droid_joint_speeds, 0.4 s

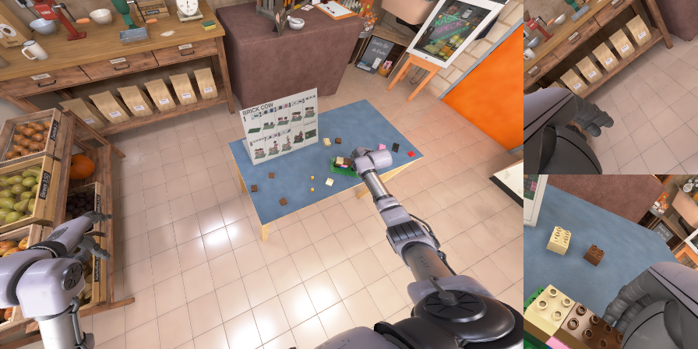R joints 10 39 64 22 -45 30, 483 -656 64, 2 0 -100, 79 -61 2, 25, tips 15 26 124, 22 66 125, 5 67 125, -12 43 56, -28 40 51. L joints 11 36 130 32 -97 22, 471 364 308, 0 0 -100, -100 0 0, 96, tips 15 12 123, 26 -105 124, 5 -106 125, -16 -106 122, -40 -102 103. Torso joints 529. Base. Head -23 62. Camera 220 -25 843, 43 -18 -88, -39 -92 0

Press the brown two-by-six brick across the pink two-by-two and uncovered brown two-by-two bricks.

[0.00, -0.02, -0.02, -0.02, 0.02, 0.00, 0.89, 0.000, 0.000, 0.000, 0.000, 0.000, 0.000, 0.000, 0.000, 0.000, 0.000, 0.000, 0.000, 0.000, 0.000, 0.000, 0.00, 0.01, 0.00, 0.01, 0.00, 0.01, 0.00, 0.000, 0.000, 0.000, 0.000, 0.000, 0.000, 0.000, 0.000, 0.000, 0.000, 0.000, 0.000, 0.000, 0.000, 0.000, -0.001, 0.000, 0.000, 0.000, 0.00, 0.00]
